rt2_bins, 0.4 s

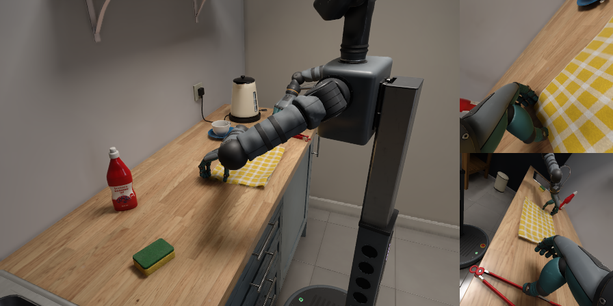R 395 -295 81, 0 8 -100, 11 99 8, 72, tips 15 4 125, 21 90 125, 4 90 125, -13 91 121, -28 92 108. L 460 159 16, 1 11 -99, -100 -7 -2, 61, tips 14 -9 124, 21 -84 125, 4 -85 125, -12 -85 122, -27 -87 109. Camera -202 962 639, 53 -72 -45, -82 -58 -4

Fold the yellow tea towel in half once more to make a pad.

0 140 90 124 125 128 120 65 128 128 128 128 128 128 128 128 128 128 128 128 128 128 128 128 128 128 128 128 128 96 129 127 129 128 128 128 128 128 128 128 128 128 128 128 128
